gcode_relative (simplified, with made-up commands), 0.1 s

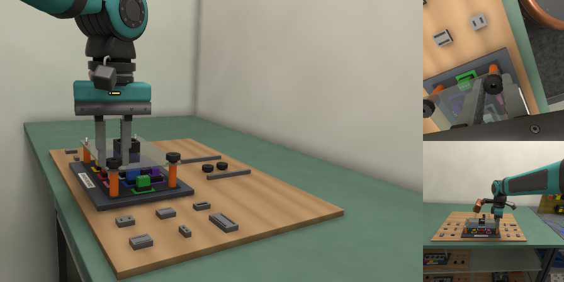R 391 298 92, 0 0 -100, -99 -15 0, 24. Camera 411 -262 256, 24 94 -23, 97 -23 5

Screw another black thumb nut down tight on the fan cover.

G91 G1 X0.0 Y0.0 Z0.0 A0.0 B0.0 C-11.5 S13.3
